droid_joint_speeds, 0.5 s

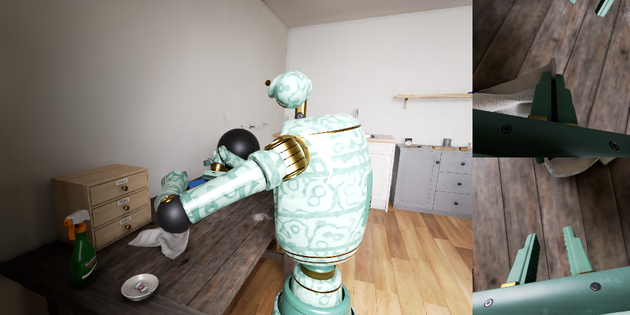R joints 51 21 -39 102 105 -113 -2, 487 -42 134, -1 56 -83, 100 5 2, 30. L joints 69 45 -72 106 106 -62 -12, 492 78 121, 9 -67 -73, -98 -19 5, 3. Torso joints 278. Base. Camera -95 922 539, 42 -89 -19, -91 -42 0

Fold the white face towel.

[0.05, -0.29, 0.07, -0.47, 0.14, 0.09, -0.40, 0.75, 0.00, 0.00, 0.00, 0.00, 0.00, 0.00, 0.00, 0.96, 0.001, 0.000, 0.000, 0.000]
